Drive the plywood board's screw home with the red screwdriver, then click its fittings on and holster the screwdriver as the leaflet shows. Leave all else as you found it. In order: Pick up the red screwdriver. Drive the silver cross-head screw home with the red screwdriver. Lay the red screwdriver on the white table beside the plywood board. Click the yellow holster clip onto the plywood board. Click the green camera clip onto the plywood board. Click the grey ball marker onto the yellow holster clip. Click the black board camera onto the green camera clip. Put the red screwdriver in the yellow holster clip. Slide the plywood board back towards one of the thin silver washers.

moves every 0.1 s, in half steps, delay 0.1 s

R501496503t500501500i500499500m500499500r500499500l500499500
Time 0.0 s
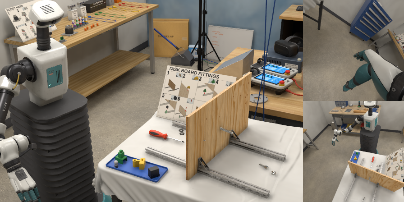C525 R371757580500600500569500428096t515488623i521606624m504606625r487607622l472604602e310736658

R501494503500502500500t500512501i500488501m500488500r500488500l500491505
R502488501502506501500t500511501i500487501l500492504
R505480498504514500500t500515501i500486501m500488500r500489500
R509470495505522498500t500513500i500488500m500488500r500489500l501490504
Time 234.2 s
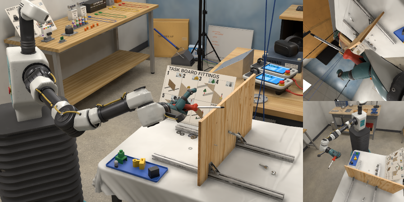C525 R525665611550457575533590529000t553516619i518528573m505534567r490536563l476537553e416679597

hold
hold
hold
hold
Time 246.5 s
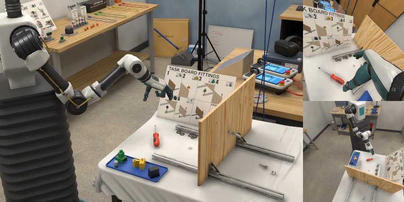C525 R497711703498598518599500512096t515488623i524606624m506606625r490540566l479539560e404700679

R486510482498502499500t500516501i500488501m500488500
R477526460496506500500t500515501i500487501m500489500
R468538443493510501500t500505500i500490500m500488500
R462548427493512501500t500504500i500495500m500495500
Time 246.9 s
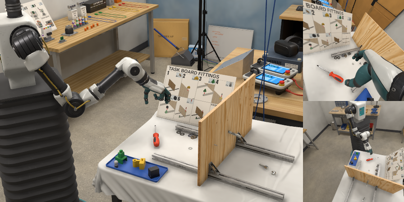C525 R494714699499599516600500510075t515503624i524593626m506595625r490540566l479539560e402702676

R458554420491514500500i500496500m500495500
R457558418491514500500t500506500i499500500m501500500l500500499
R455558419491514500500t500511500i500497500m500496499r500501498l500500498
R455558417491514500500t500499500i500499500m500498500r500501500l500500499
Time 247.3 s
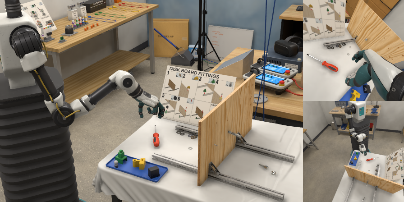C525 R487725683499599511600501501066t515508624i523588626m506589625r490540566l479539560e392707664

R457558418491514500500t500497500
R457558418491514500500r500500501l500500501
R457558418491514500500
R459554423491512500500t500499500
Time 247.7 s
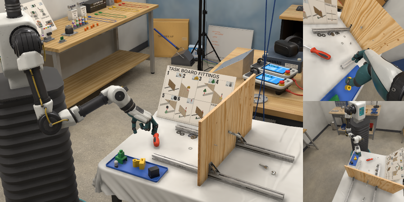C525 R479737667500600505600500492065t515507624i524587626m506587625r490541566l479539559e381708648

R464548432491512500500
R474536448493510501500
R482524467496506500500
R492510485
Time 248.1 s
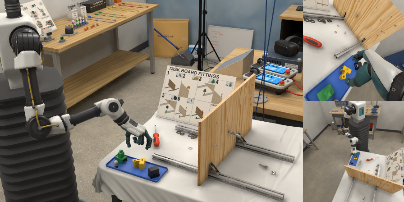C525 R473745655500600501599500485066t515507624i524587626m506587625r490541566l478539560e373706636

hold
hold
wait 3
R501498503
R503498504
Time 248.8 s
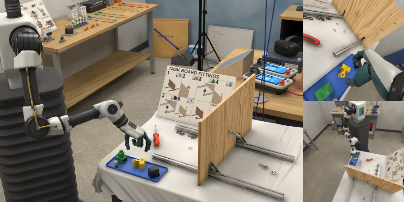C525 R473747653500600500599500484066t515507624i524587626m506587625r490541566l478539560e371705634

hold
hold
hold
R499506502
R499518502
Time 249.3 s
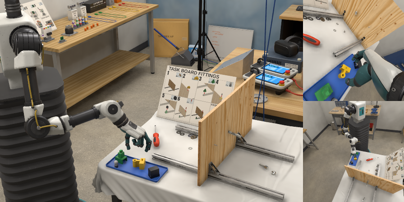C525 R473747653500600500599500484066t515507624i524587626m506587625r490541566l478539560e372705635

R499538502
R502550501
R502558501
R502558501
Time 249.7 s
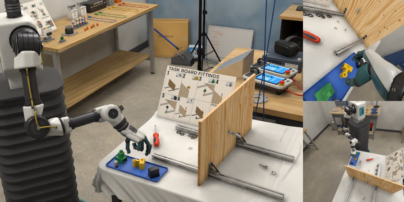C525 R473753653500600500599500484066t515507624i524587626m506587625r490541566l478539560e371706637

R499550502
R499540502
R499526502
R499516502
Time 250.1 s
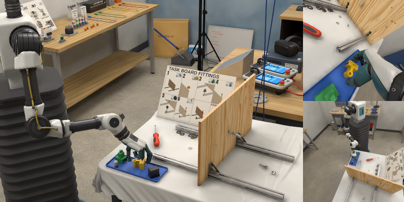C525 R473763653500600500599500485066t515507624i524587626m506587625r490541566l478539560e371707640

R499506502
hold
hold
hold
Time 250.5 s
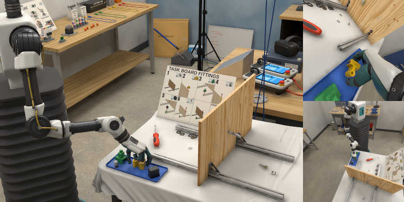C525 R473766653500600500599500484066t515507624i524587626m506587625r490541566l478539560e371707641

Rt500505500i500496500m500495500
hold
Rt500505500i500496500m500495500
Rt500504500i500496500m500495500
Rt500504500i500495500m500495500
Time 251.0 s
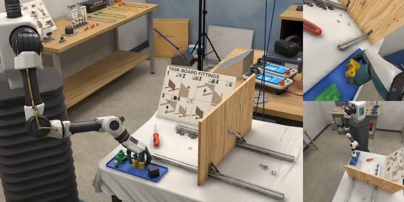C525 R473766653500600500599500484057t515511624i524583626m506583626r490541566l478539560e371707641

Rt500504500m500495500
Rt500499500i500495500m500500499
Rt500508500i500497500m500496499r500500499
Rt501526496i499489499m500488497r500500497l501501498
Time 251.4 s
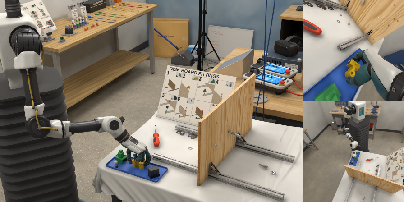C525 R473766653500600500599500484053t515512625i524580626m506580626r490541566l478539560e371707641

Rt503542488i498482496m500481494
Rt504544485i498479495m499479493r500500497l501500497
Rt504544485i498476495m499476493r500500497l501500497
Ri498475495
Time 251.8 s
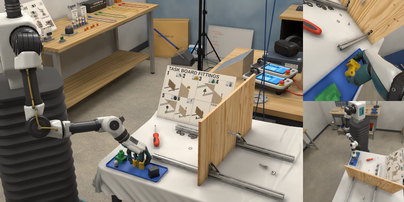C525 R473766653500600500599500484049t515515624i523579625m506579625r490541563l479539557e371707641

Rr500500497l500500498
Ri498476494r500500497l500500498
R499496502
R499488502t504544485r500501497l500501498
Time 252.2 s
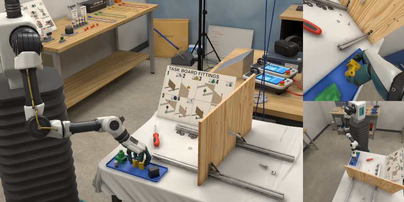C525 R473766653500600500599500484049t515515625i523579626m506578625r490540560l479539555e371707641

R499476502
R502458501498500499500
R503440499i498477495m500478493r499501498l500501498
R511426492495502497500
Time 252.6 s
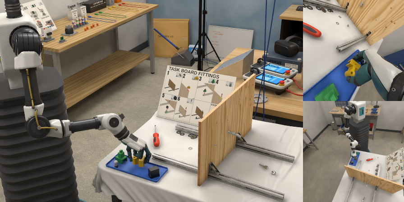C525 R473762653500600500599500484049t515514625i523578625m506578625r490541558l479540553e370707640

R521418483494506495500
R539414474491510491500
R549412468490512489500
R555412468490514489500r500501500l500501500
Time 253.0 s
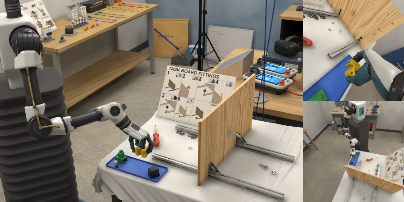C525 R478746649504600495598495480049t515514625i523578625m507578625r490542556l478541551e373705636

R558412470491514487500
R559410475494514488500
R559410475496514489500
R559410479500514491500
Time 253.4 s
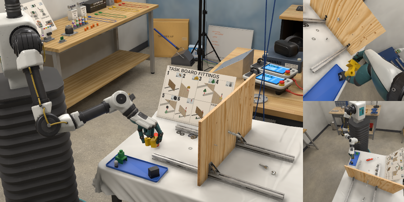C525 R488732644511599490595487473049t515514625i523578625m507578625r490542556l478542551e383703633

R559410479500514491500
R560408480502516492500
R561408478503516493500
R562408476504514495500
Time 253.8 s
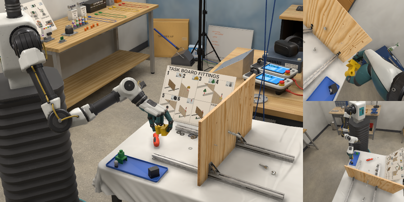C525 R500715639515598489591482464049t515514625i523578625m507578625r490543556l478542551e396698632

R565406475506514496500
R567408472506514501500
R567412470505514503500
R570416465506512505500
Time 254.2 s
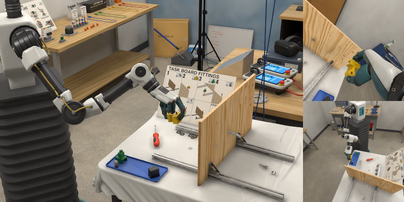C525 R514697634516598492587483454049t515514625i523578625m507578625r490543556l478542551e412691634

R571422463507510508500
R574432456507508512500
R571450454506506516500
R561474460506502516500
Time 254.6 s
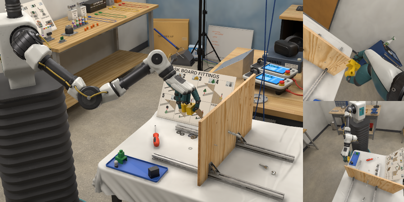C525 R526685627510599496585489448049t515514625i523578625m507578625r490543556l478542551e429677641

R545494470503500512500
R524506483501500507500
R506510492
hold
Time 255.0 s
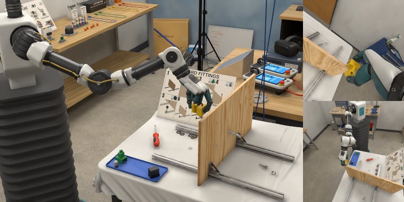C525 R536683621500600499585500447049t515514625i523578625m507578625r490543556l478542551e440662646

hold
hold
hold
hold
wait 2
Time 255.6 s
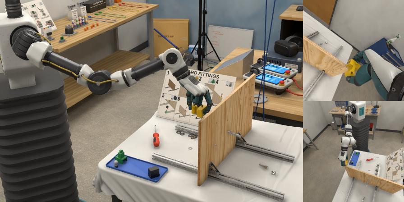C525 R536684620500600499585499447049t515514625i523578625m507578625r490543556l478542551e440663646

R495496502
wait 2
R496494500
hold
R496496500
R496500500
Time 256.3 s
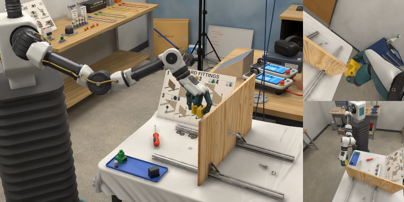C525 R535684620500600499585499447049t515514625i523578625m507578625r490543556l478542551e439663646

R496506500
R496514498501502503500
R496520498
R498522499
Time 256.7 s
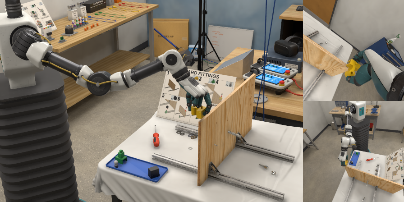C525 R535686620500600499584499446049t515514625i523578625m507578625r490543556l478542551e439664646

R497522501
R497522501
R497520501
R497520501
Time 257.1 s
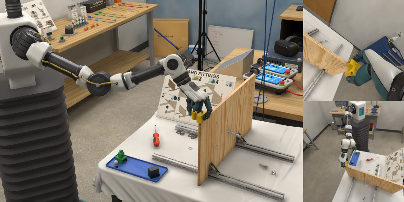C525 R536690620499600499584500446049t515514625i523578625m507578625r490543556l478542551e439665646

R497520501
R498514504
R499510506
R501506507
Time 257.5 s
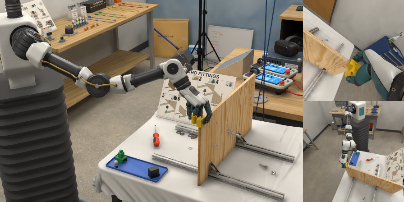C525 R536695620499600499584500446049t515514625i523578625m507578625r490543556l478542551e438666646

R500506504
R498504504
R496504500
Rt505545484i499478495m498478493
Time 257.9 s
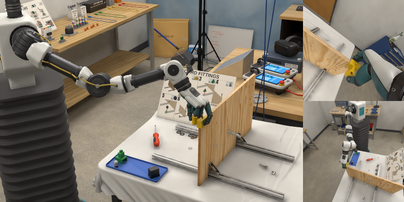C525 R536696621499600499584500446049t515514625i523578625m507577625r490543556l478542551e438666647

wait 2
R497508501
R496512500
R496518500
R496524500
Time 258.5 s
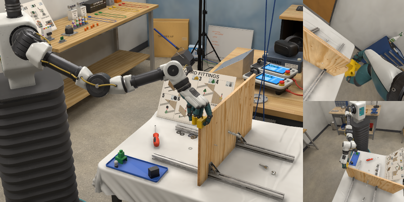C525 R536696621500600499584500446049t515514624i524578625m505577625r490543556l478542551e438666647

R496526500
R496526500m500480494
R496522500t504545485i497478495m500479493
R496516500
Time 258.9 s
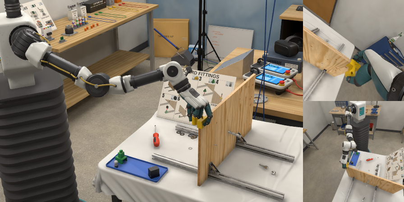C525 R536697621501600499584498446048t515514624i524577625m506577625r490543556l478542551e438667647

R496506500
R496496500
R496490500
R494486499
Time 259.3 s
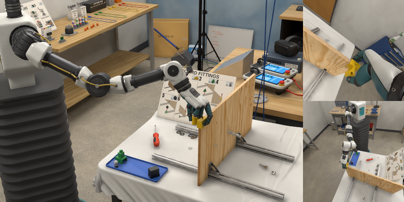C525 R536697621500600499584500446048t514514624i523577625m506577625r490543556l478542551e438666647

R494486499
hold
hold
Rt502524495i499489498m500489497
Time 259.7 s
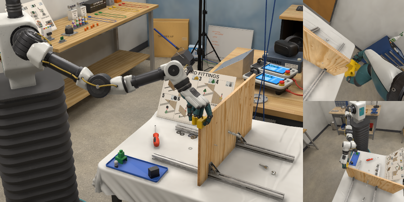C525 R536697621499600499584501446048t514514624i523578625m506577625r490543556l478542551e438666647

Rt500499500i500499500m500499500
Rt500498500i500502500m500502500
Rt500496500i500504500m500504500
Rt500490499i500510500m500510500r500499502l500499501
Rt500489499i500513500m500513500r500497503l501498505
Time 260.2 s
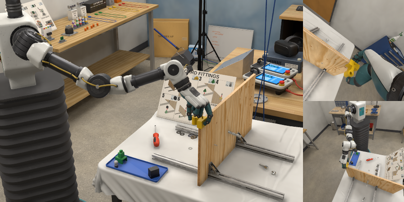C525 R536696620499600499584500446054t515511624i524580625m506580625r490543556l478542551e438666647

Rt500493500i500507500m500508500r500498506l500499503
Rt500499500m500502500r500499504l501498505
R497494501t500502501m500499500r500500503l500500503
R496486503i500499500r500500502
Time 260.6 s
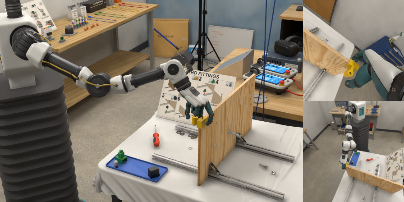C525 R536695620499600499584500446074t514501624i524591625m506590625r490540560l478541555e438666647

R496474503r500500502l500500502
R495462502t501501500r500500502
R496454500r500500502
R497450501r500500502l501500501
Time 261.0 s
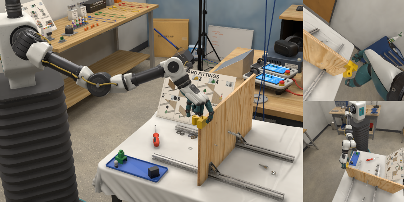C525 R536692621499600499584500446071t515504625i524589625m506590625r490540564l478540558e439665647

R497456501r500500502
R497468501
R496480500l500499501
R496488500
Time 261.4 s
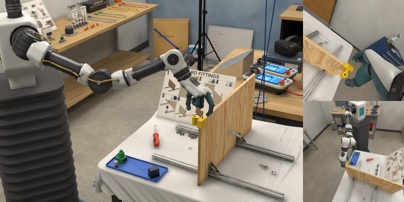C525 R536685620499600499584500446070t515504624i524589625m506590625r490540566l479540559e440662647

hold
hold
R487488509499496497500t500506500i500494500m500494500
R474480517501492494500t500512500i500488500m500488500
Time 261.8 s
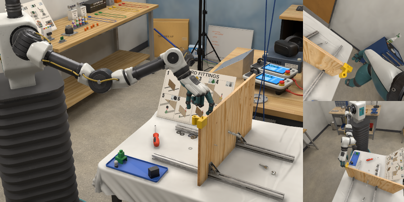C525 R536684620499600499584500446070t515504624i524589625m506590625r490540566l478539560e440661647

R457474530502484490500i500488500m500488500
R442470539503478488500t500503500i500498500m500498500
R429478548503472488500i500499500m500499500
R417488554502468487500t500503500i500498500m500498500
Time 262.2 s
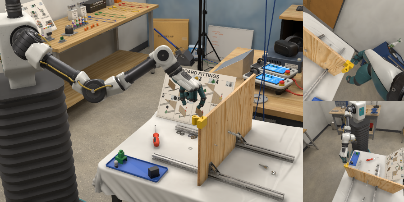C525 R528680626506600500589495455050t515514625i524579625m506579625r490540566l478539560e434670641

R413510556500464491500t500504500i500496500m500496500
R411528557498460495500
R413548556496458498500t501513498i499493499m500493498r500500499l501500499
R414560555496458500500t500501500i500499500m500499500
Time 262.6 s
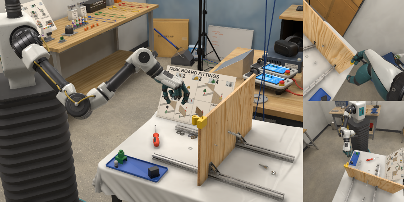C525 R515681634512599501596489474045t515517625i524576625m506576625r490540566l478539560e419679626

R421570551495460502500r500501500
R421576549494460504500m500503501r500500501
R426582544496460505500
R427584543496460505500i500501500
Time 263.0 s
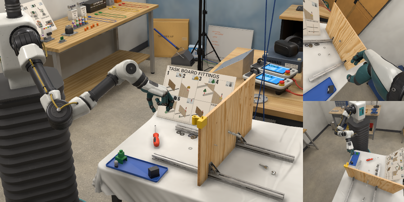C525 R498696645511599499599489504042t515518625i524575625m506575625r490540566l479539559e403680611

R427586536497460507500
R427588536497460507500
R427588532497462507500
R427586532497462507500
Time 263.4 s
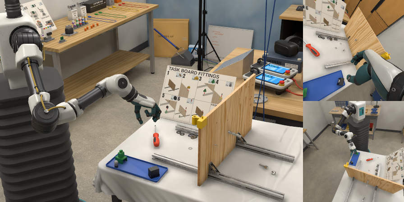C525 R484713651507600499595493529043t515518625i524576625m506576625r490540566l479539559e391679603

R425584531497460507500
R423584532498460508500
R422584534498460508500
R422582534499460506500
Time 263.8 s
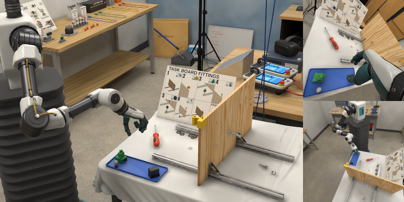C525 R471727656504600498587498550043t515518625i524576625m506576625r490540566l479539559e380682603

R426576536502460505500
R428568535503464504500
R443552531503470504500
R459536525502478501500
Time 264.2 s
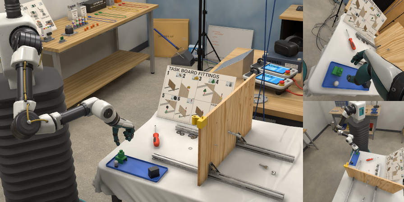C525 R455744663501600499569500572043t515518625i524576625m506576625r490540566l479539559e370689608

R478518514502488501500
R492506507
hold
hold
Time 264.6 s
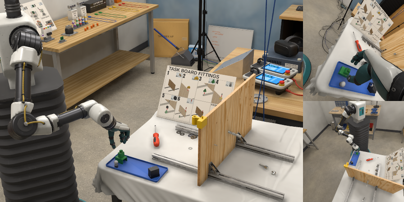C525 R451747665500600500564500577043t515518625i524576625m506576625r490540566l479539559e366691610

R501498503
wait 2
R503498504
hold
R503500504
hold
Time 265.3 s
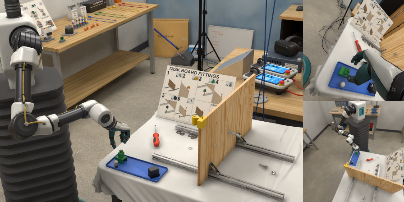C525 R451747665500600500564500577043t515518625i524576625m506576625r490540566l479539559e366691611

hold
hold
R499506502
R499518502500498500500
R501538503
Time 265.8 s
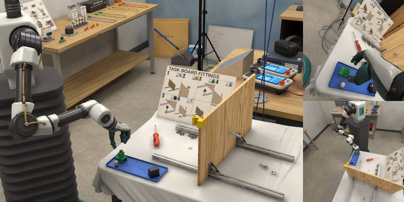C525 R452748665500600500564500577043t515518625i524576625m506576625r490540566l479539559e366692611

R501552503500496500500
R501560503
R501556503
R501548503
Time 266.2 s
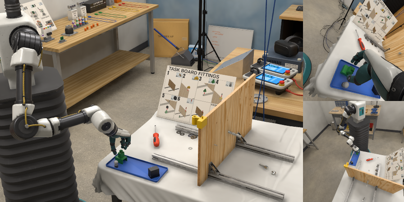C525 R452757665500600500562500578043t515518625i524576625m506576625r490540566l479539559e365696617

R502538501
R500526500
R499516502
hold
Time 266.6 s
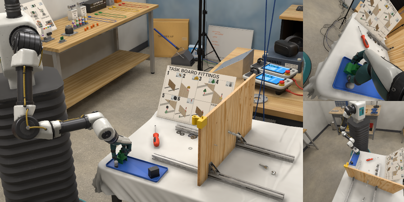C525 R452765665500600500562500578043t515518625i524576625m506576625r490540566l479539559e364699622

hold
hold
Rt500506500i500495500m500495500
hold
Ri500495500m500495500
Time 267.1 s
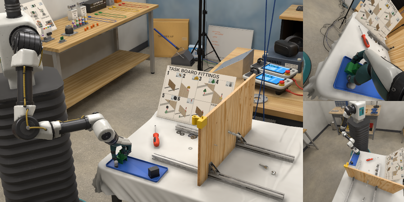C525 R452766665500600500562500578042t515518625i524575625m506575625r490540566l479539559e364700623

Rt500505500i500495500m500495500
Rt500505500i500495500m500495500
Rt500501500i500499500m500499500
Rt501517495i499493498m500493497r500501498
Rt503533488i498485495m499486494r500500497l500500498
